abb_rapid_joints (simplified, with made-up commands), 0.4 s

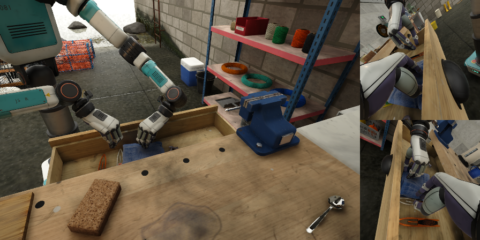R joints 47 34 -86 111 13 -64 64, 424 -7 92, 2 -1 -100, 91 41 2, 12, tips 15 34 122, 21 61 122, 4 61 123, -12 62 119, -27 63 108. L joints 43 22 -49 50 96 -79 -101, 489 98 42, -9 -20 -98, 27 94 -21, 26, tips 15 -27 122, 21 -68 123, 3 -68 123, -12 -69 120, -28 -70 108. Torso joints 476. Camera 915 -318 566, -44 69 -58, 84 55 2
T_ROB_R: MoveAbsJ [46.8,34.1,-86.4,110.7,13.5,-63.5,63.6], v10, fine, tool0;
T_ROB_R: g_MoveTo 11.9;
T_ROB_R: Set_thumb [15.1,34.1,121.7];
T_ROB_R: Set_index [20.8,61.1,122.5];
T_ROB_R: Set_middle [3.8,61.0,122.6];
T_ROB_R: Set_ring [-12.4,61.6,119.2];
T_ROB_R: Set_little [-27.3,63.4,107.9];
T_ROB_L: MoveAbsJ [42.9,21.8,-49.4,49.8,95.9,-79.1,-100.6], v10, fine, tool0;
T_ROB_L: g_MoveTo 26.2;
T_ROB_L: Set_thumb [15.2,-26.9,122.0];
T_ROB_L: Set_index [20.9,-68.1,122.9];
T_ROB_L: Set_middle [3.5,-68.1,122.8];
T_ROB_L: Set_ring [-12.3,-68.5,119.6];
T_ROB_L: Set_little [-27.7,-70.3,107.6];
Set_torso [475.5];

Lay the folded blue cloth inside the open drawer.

T_ROB_R: Set_thumb [15.2,34.6,121.7];
T_ROB_R: Set_index [20.8,60.7,121.9];
T_ROB_R: Set_middle [3.8,60.4,122.2];
T_ROB_R: Set_ring [-12.4,61.1,119.0];
T_ROB_R: Set_little [-27.5,63.3,107.7];
T_ROB_L: MoveAbsJ [42.9,20.9,-49.3,47.6,95.7,-78.8,-102.1], v30, fine, tool0;
T_ROB_L: g_MoveTo 26.3;
T_ROB_L: Set_thumb [15.3,-26.9,122.0];
T_ROB_L: Set_index [20.9,-67.9,123.0];
T_ROB_L: Set_ring [-12.3,-68.8,119.6];
T_ROB_L: Set_little [-27.7,-70.0,107.6];
